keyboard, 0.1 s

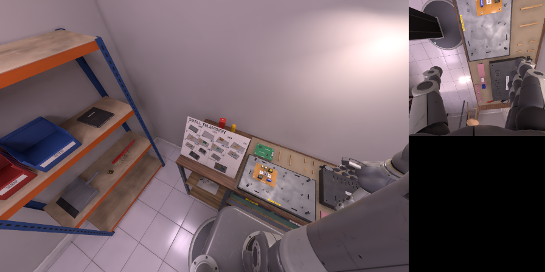R 556 558 166, 0 100 0, 63 0 77, 152, tips 0 -91 176, 30 91 178, 0 89 179, -30 90 178. Base. Head 28 52. Camera 1742, 0 79 62, 100 0 0

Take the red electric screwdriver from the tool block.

> a9 r3 w10 x17 thumb 0 4 0 index 0 -3 0 middle 0 -1 0 ring 0 -3 0
